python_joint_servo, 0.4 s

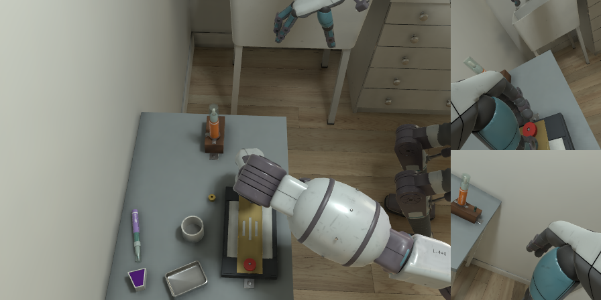R joints 144 27 -85 125 74 -97 97, 598 65 177, 0 0 -100, 100 0 0, 119, tips 21 -14 152, 30 130 154, 6 130 155. L joints 92 79 -46 96 114 -77 -54, 669 485 49, 2 0 -100, -38 93 -1, 32, tips 22 -31 154, 33 -83 155, 9 -83 155. Torso joints 281. Base. Camera 608 1097 1054, 12 -57 -81, -98 -20 0
right.servo_j([2.509, 0.471, -1.480, 2.186, 1.288, -1.689, 1.684])
right.gripper.move(0.119)
right.move_thumb(0.021, -0.014, 0.152)
right.move_index(0.030, 0.130, 0.154)
right.move_middle(0.006, 0.130, 0.155)
left.servo_j([1.601, 1.371, -0.800, 1.679, 1.991, -1.352, -0.941])
left.gripper.move(0.032)
left.move_thumb(0.022, -0.031, 0.154)
left.move_index(0.033, -0.083, 0.155)
left.move_middle(0.009, -0.083, 0.155)
torso.move(0.281)
base.move(0.000, 0.000, 0.000)

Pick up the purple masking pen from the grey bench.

left.servo_j([1.603, 1.376, -0.795, 1.682, 1.993, -1.346, -0.930])
left.gripper.move(0.030)
left.move_thumb(0.021, -0.033, 0.154)
left.move_index(0.033, -0.083, 0.154)
left.move_middle(0.008, -0.083, 0.154)
